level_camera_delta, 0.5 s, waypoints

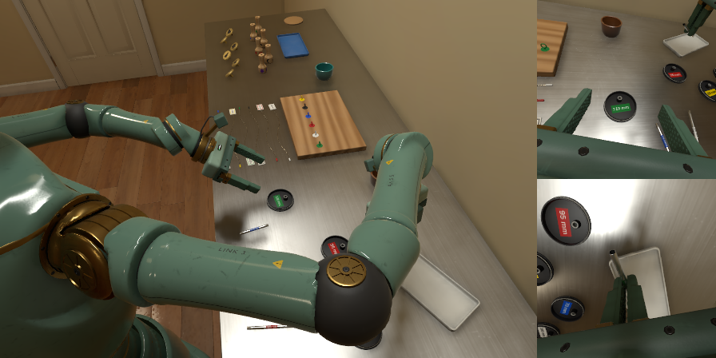R 213 607 407, 9 99 -7, 83 -3 56, 5. L -63 591 591, 84 53 -8, -10 0 -100, 88. Camera 691, -4 72 69, 100 6 0

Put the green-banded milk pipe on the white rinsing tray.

R561524449465496479496 L496494501500500500500
